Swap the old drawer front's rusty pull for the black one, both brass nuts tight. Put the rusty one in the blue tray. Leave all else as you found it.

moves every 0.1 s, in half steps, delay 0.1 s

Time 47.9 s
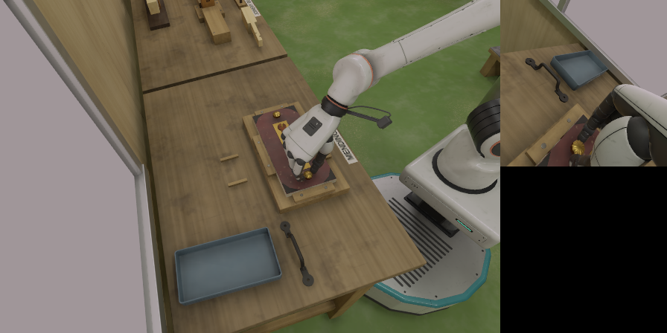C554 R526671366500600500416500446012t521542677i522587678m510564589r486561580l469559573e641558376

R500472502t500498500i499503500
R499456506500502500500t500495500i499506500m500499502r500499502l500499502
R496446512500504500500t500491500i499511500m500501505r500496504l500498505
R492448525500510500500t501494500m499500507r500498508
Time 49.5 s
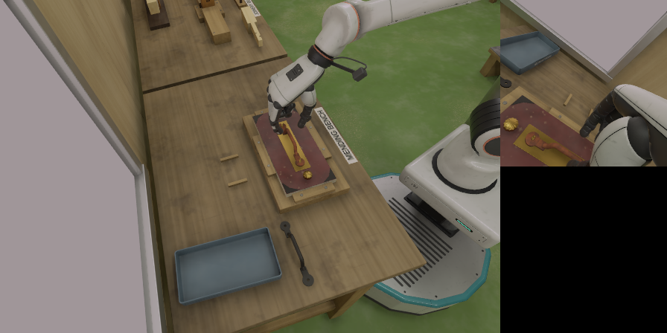C554 R517656396500600500404500471025t522534677i521599678m509562605r486557594l470556584e638558377

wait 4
R500500498
hold
hold
hold
Rt500499500i500502500m500500501
Rt499489502i501515503m499501516
Rt499471502i504531503m497518547
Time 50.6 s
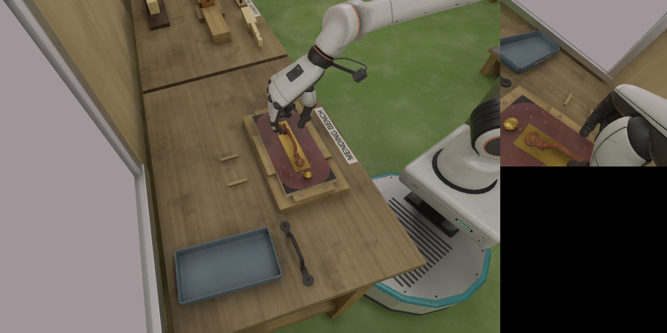C554 R517656396500600500404500471027t521533677i522601678m509562606r486557594l470556584e638558377

Rt500459499i509539499m496557565
Rt501463496i508530496m499579551
Ri508518496m503559522
Ri504508498m504533503
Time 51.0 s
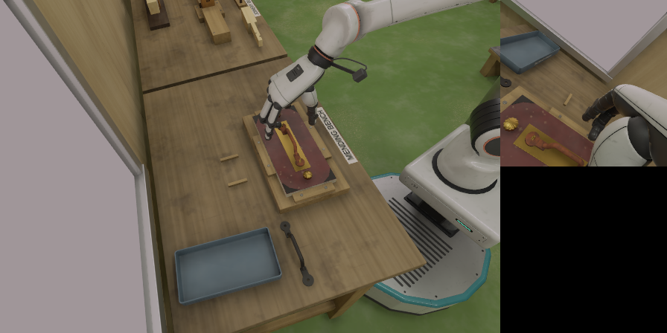C554 R517656396500600500404500471113t521493677i529640679m505614674r486557594l470556584e638558377

Rm502514500
hold
hold
R502504500t500510501i500491501m500492500
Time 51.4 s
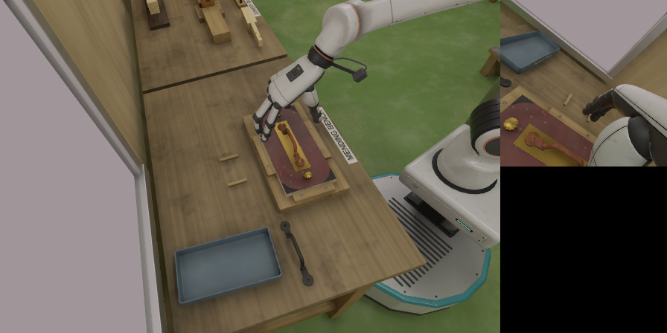C554 R517656396500600500404500471136t522485675i533649677m509649678r486557594l470556584e638558377

R502510500t500516501i500486501m500488500
R502514498t500515501i500487500m500488500
R500512500t500512500i500489500m500488500
R500510500t500513500i500488500m500488500
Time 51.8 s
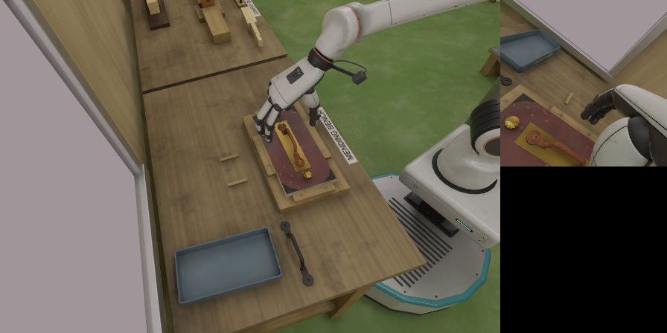C554 R517658396500600500404500471113t522501677i533633678m509636678r486557594l470556584e637558378

R500510500t500513500i500487500m500488500
R502512498t500513500i501488500m500488500
R502512498t500511500i501488500m500488500
R500512500t500510500i500488500m500488500
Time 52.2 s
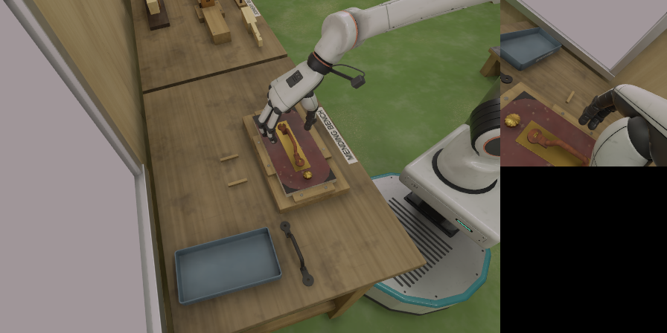C554 R517660396500600500404500471085t522515677i533619678m509623678r486557594l470556584e637558378

R500512500t500509500i500488500m500488500
R502512500t500509500i500488500m500488500
R502510500t500509500i500488500m500488500
R500506500t500509500i500488500m500488500
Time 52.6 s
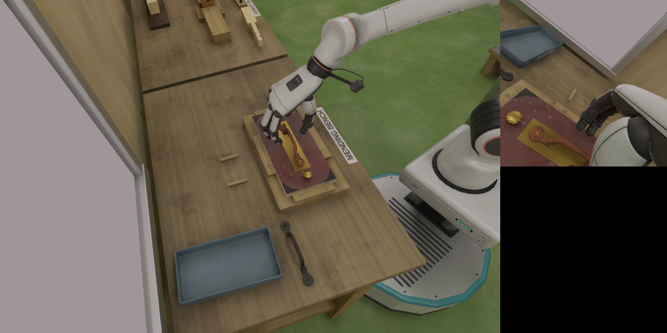C554 R517663396500600500404500471057t522527677i534604678m509607678r486557594l470556584e636558378

Rt500509500i500488500m500488500
Rt500510500i500495500m500488500
Rt500510500i500494500m500495500
Rt500504500i500496500m500495500
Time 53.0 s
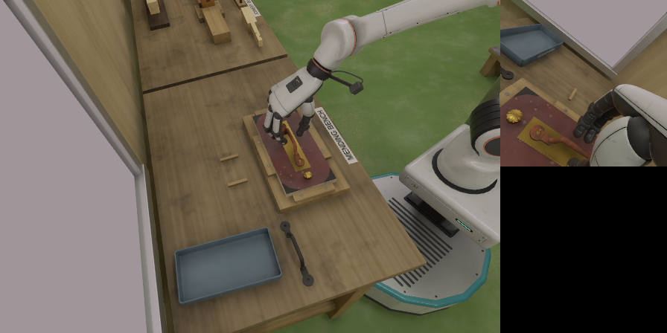C554 R517664396500600500404500471028t522540677i534590678m509589678r486557594l470556584e635558379

Rt499504500i500494500m500495500
R502500498t499504500i500494500
R502502498t500505500i500494500m500494500
R500502500t500505500i500494500m500495500
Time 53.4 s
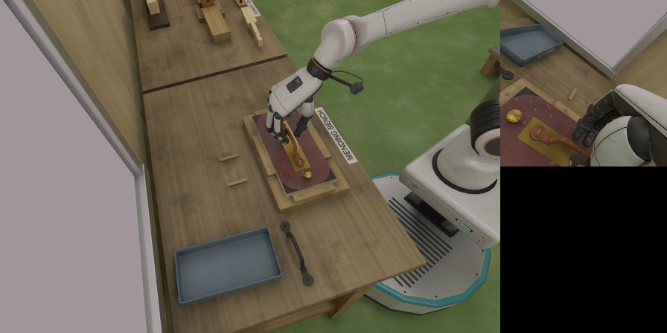C554 R517664396500600500404500471016t521546677i534583678m509584678r486557594l470556584e635558378

R500502500t500505500i500494500m500494500
R502502500t500505500i500494500m500494500
Rt500501500i499498500m500494500
Rt500506498i499496498m500498498
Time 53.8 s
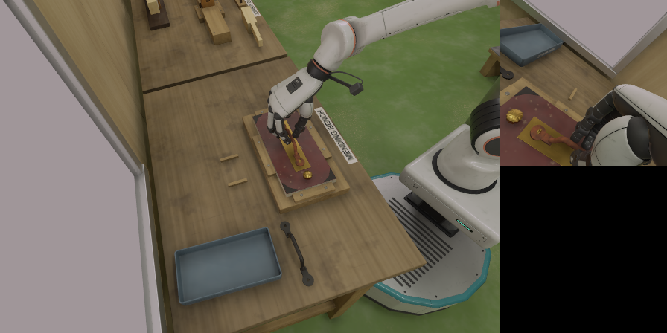C554 R517665396500600500404500471007t521550677i535578679m509578679r486557594l470556584e635558379

Rt501513496i498493497m500496497r500500497l500500497
Rt502520493i498490496m499493495r500500496l501500496
R500500500t502520493m499492496r500500496
Ri497489496m499491496r500500496l501501496
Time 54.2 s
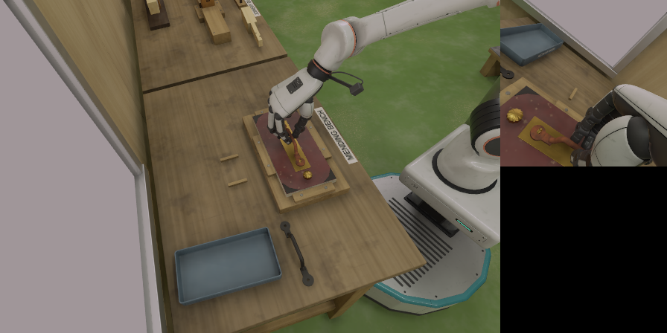C554 R517665396500600500404500471005t521551676i534577678m509577678r486557590l470556581e635558379

Rt502519494r500500496
R500496498r500500496l501501497
R500492498i498489496r499501496l500501497
R500482500
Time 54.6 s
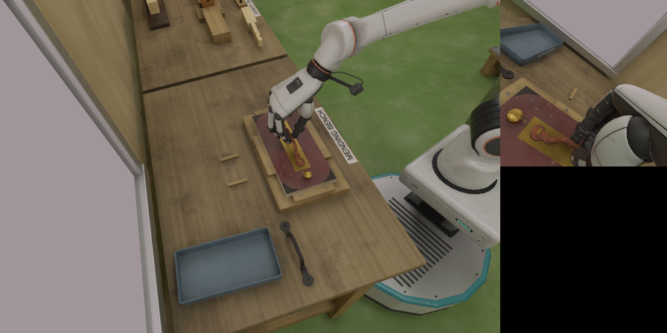C554 R517665396500600500404500471004t521551676i533577678m509577678r486557586l470557577e635558378

R500468500r500501496l500501497
R499458496
R494454487r500501497l500501497
R483460467500494500500
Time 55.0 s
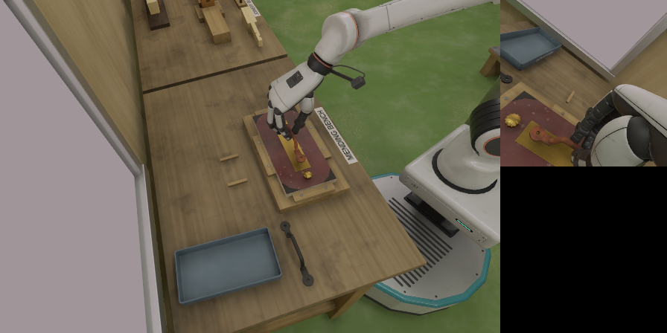C554 R516658395500600500404500471004t521551677i534576678m509577678r486558582l470558574e638558377

R469466442500484500500r499502498
R457476418500474500500
R449484402500464500500
R446492396498454500500
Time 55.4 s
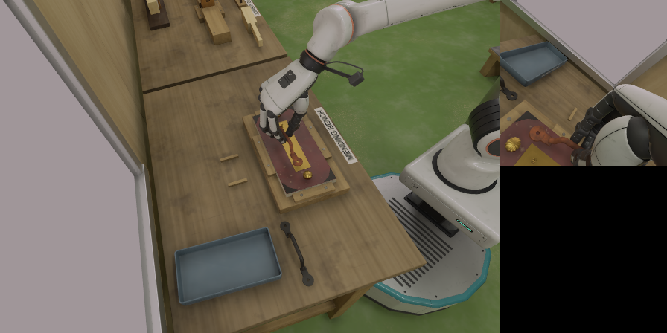C554 R509651381500600501410500457004t521551677i534576678m509577678r486560580l469559572e631559378

R444498395498450500500
R443500393498446502500
R445500394496444501500
R445498394496444501500
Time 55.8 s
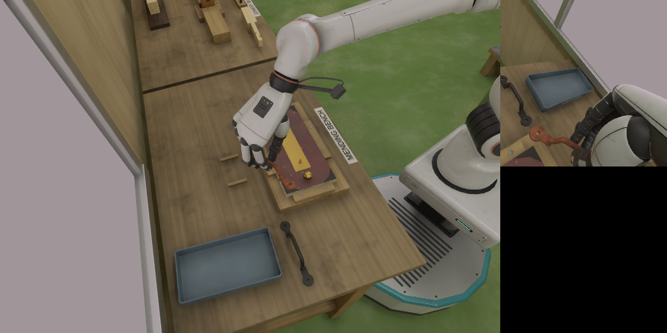C554 R496651357500600502433502426004t521551677i534576678m509577678r486560580l469559572e612564377

R445498394496444501500
R446500396496446501500
R448502400496452499500
R452504411496458499500
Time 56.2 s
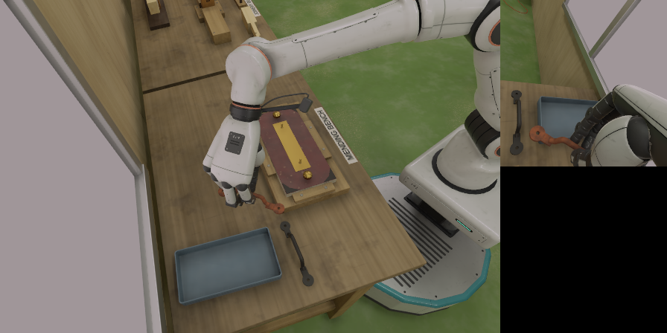C554 R486651337500600501465501406004t521551677i534576678m509577678r486560580l469559572e595572373

R458508422496464501500
R465512431496472501500
R468516438498476502500
R471522444498480502500
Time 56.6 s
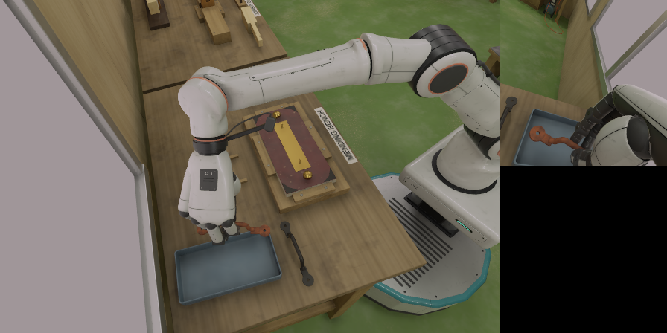C554 R475653317500600500495500400004t521551677i534576678m509577678r486560580l469559572e572595364

R477530456498488502500
R484540465500494500500
R489540478
R496536489
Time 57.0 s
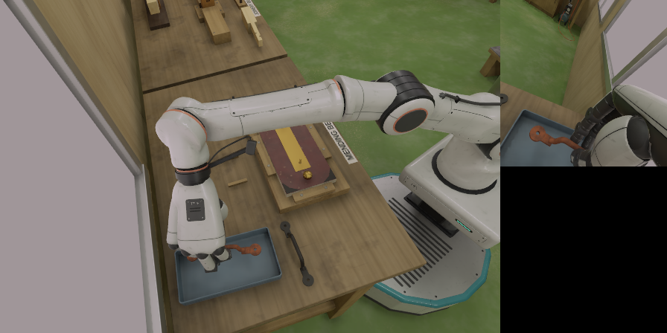C554 R471659308500600501504501400004t521551677i534576678m509577678r486560580l469559572e565608361

R500520498
R500504500
R502498500
R502498500
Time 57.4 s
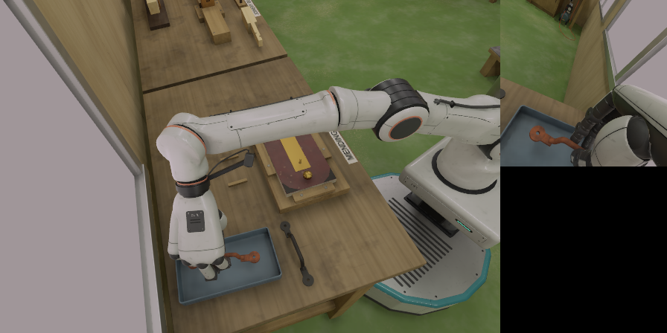C554 R470665307500600500504500400004t521551677i534576678m509577678r486560580l469559572e564609360

hold
hold
hold
R504496503
hold
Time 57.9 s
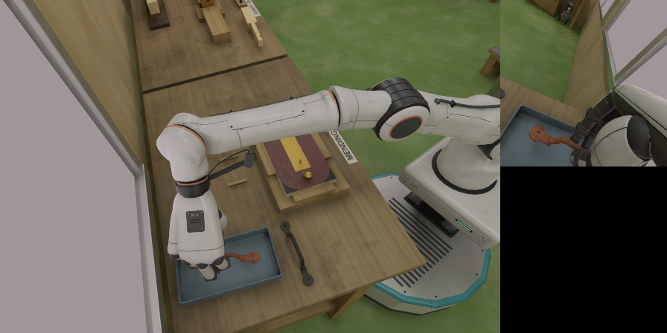C554 R470665307500600500504500400004t521551677i534576678m509577678r486560580l469559572e565609360

hold
hold
R502516500498500500500
R502534500
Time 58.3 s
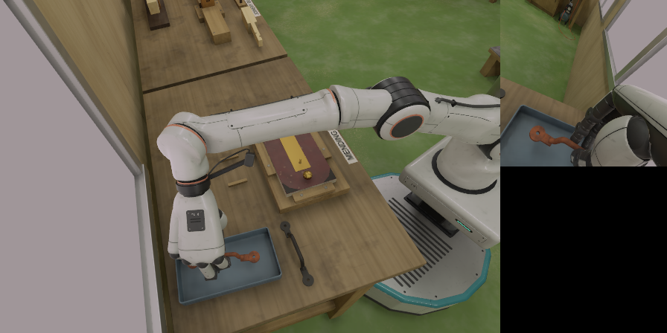C554 R470666307500600500504500400004t521551677i534576678m509577678r486560580l469559572e565609360

R502542500
R502540500
R502530500
R502520500
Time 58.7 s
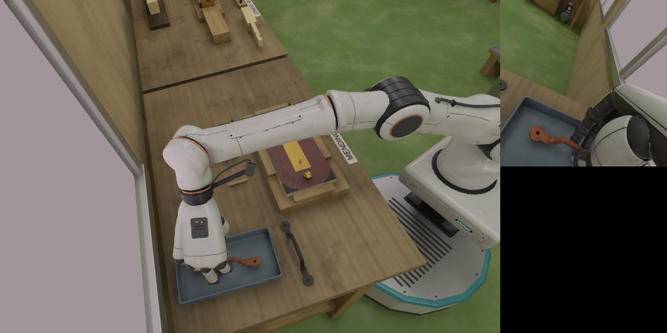C554 R470676307501600500503500400004t521551677i534576678m509577678r486560580l469559572e565609360

R502508500
R502502500500500502500
hold
hold
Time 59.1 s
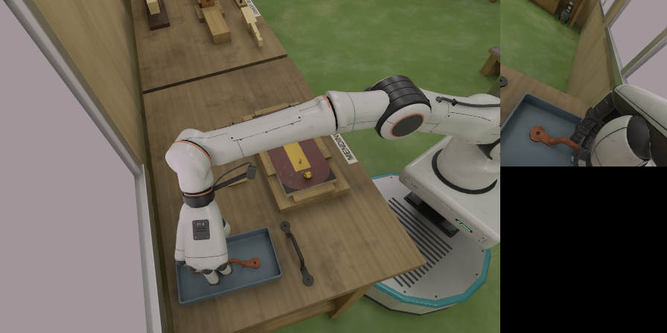C554 R470677307500600499503499400004t521551677i534576678m509577678r486560580l469559572e565608360

Rt502515495i498492497m500494497r500501500
R502504500t501505499i499497499m500498499
R502502500t500499500i500501500m500501500r500499500
Rt500499500r500499500
R502500500t500499500i500502500m500502500
R502496500t500498500i500503500m500502500
R502482500t500495500i500507500m500507500r500500502l500499502
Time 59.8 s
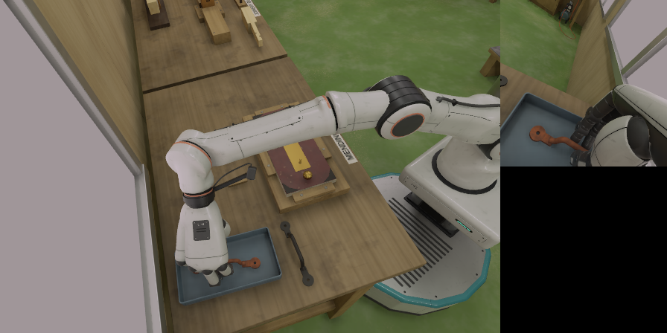C554 R470677307500600499503499400009t521548677i534578678m509579678r486559580l469559572e565608360

R502468500t500490500i500512500m500511500r500497504l501496504
R502450500500506500500t500494500r500498508l501498507
R506438501500512500500t500498500l501499505
R515436505500522500500r500500504l501500503
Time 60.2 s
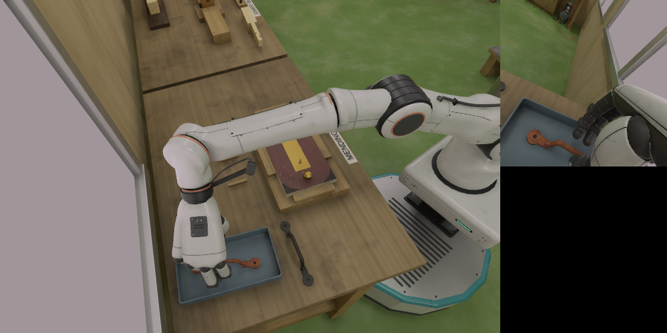C554 R470669307500600499500499400028t521540677i534590678m509590678r486557586l469556578e567605361

R525440506500532500500r500500503l500500502
R537448506500538502500r500500503l500500502
R547462508502538502500r500500503l500500502
R551472509502538500500r500500503l501500502
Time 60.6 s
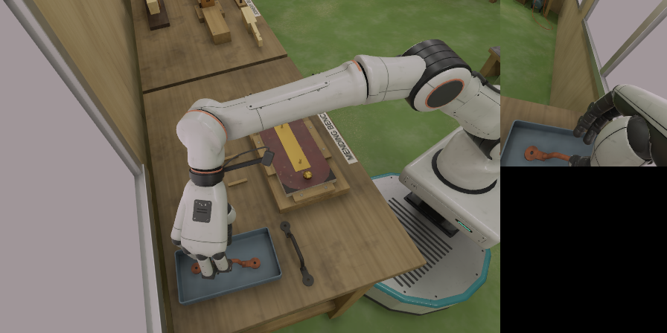C554 R475658308500600499479499402028t521541677i534591678m509591678r486557590l469556581e578588362

R557480511500542500500i499500500r500500503l501500503
R563484512500546502500
R571490514502550502500
R573496512502552500500
